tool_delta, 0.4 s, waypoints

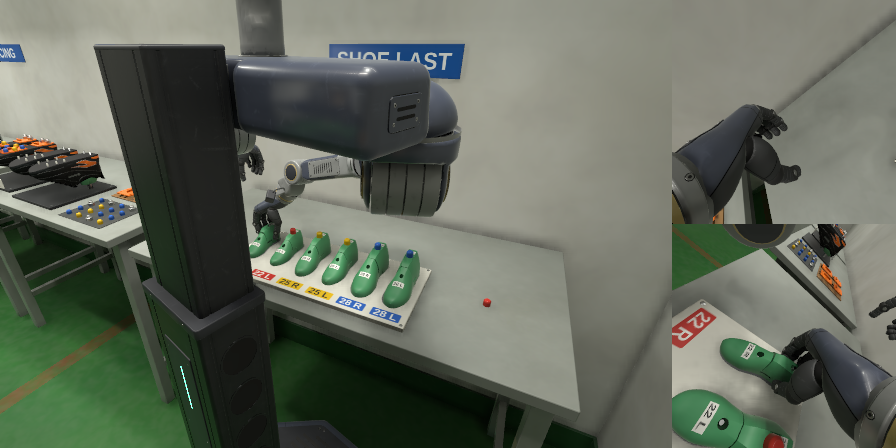R -200 505 940, 0 100 0, -89 0 45, 30, tips 15 25 124, 20 70 125, 4 70 125, -13 67 121, -27 68 109. L -286 389 1154, -1 100 0, -49 0 -87, 60, tips 15 -9 125, 21 -84 125, 4 -84 125, -12 -85 122, -28 -87 109. Base. Camera 545, 0 45 89, 100 0 0

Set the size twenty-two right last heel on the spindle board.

R500500504500500500485t503537485i500479493m500489496r500495498l500500500 Lt500501500i500500500m500500500r500500500l500501500 B500500500
